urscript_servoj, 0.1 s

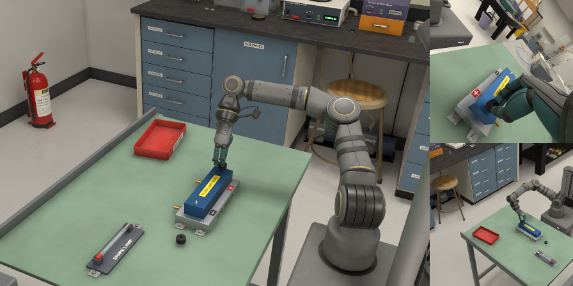R joints -108 -60 -96 80 -22 88 -88, 457 -92 98, 1 0 -100, -6 100 0, 10, tips 12 27 103, 17 49 104, 4 50 105. Torso joints 468. Base. Camera 43 1015 842, 32 -80 -50, -92 -40 5
servoj([-1.8914, -1.0391, -1.6756, 1.3962, -0.3875, 1.5298, -1.5273])
rq_move(225)
set_thumb([0.012, 0.027, 0.103])
set_index([0.017, 0.049, 0.104])
set_middle([0.004, 0.050, 0.105])
set_torso([0.468])
set_base([0.000, 0.000, 0.0000])

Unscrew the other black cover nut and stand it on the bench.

servoj([-2.0496, -1.0918, -1.7153, 1.2302, -0.4438, 1.7693, -1.7841])
rq_move(255)
set_thumb([0.014, 0.040, 0.099])
set_index([0.017, 0.041, 0.101])
set_middle([0.004, 0.046, 0.103])
set_torso([0.466])
set_base([0.000, 0.000, -0.0004])
